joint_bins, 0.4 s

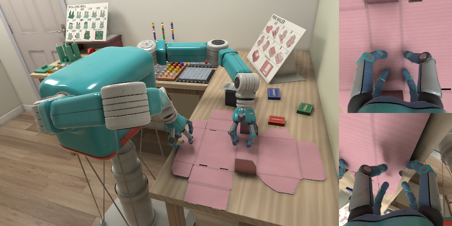R joints 108 33 -98 128 70 -51 -29, 320 12 34, 20 33 -92, -90 43 -5, 47, tips 0 -32 123, 39 0 125, 0 29 123, -31 0 123. L joints 82 41 -74 84 97 -65 106, 525 69 22, 5 -38 -93, -66 -70 25, 49, tips 0 32 123, 31 0 123, 0 -31 123, -30 0 123. Torso joints 380. Base. Camera 647 -653 609, -42 74 -52, 90 43 -11

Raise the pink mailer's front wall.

136 136 134 117 156 131 102 100 128 128 128 124 128 127 128 128 128 128 128 128 128 128 128 127 128 128 127 118 128 128 128 128 128 128 128 127 129 127 128 128 128 128 128 128
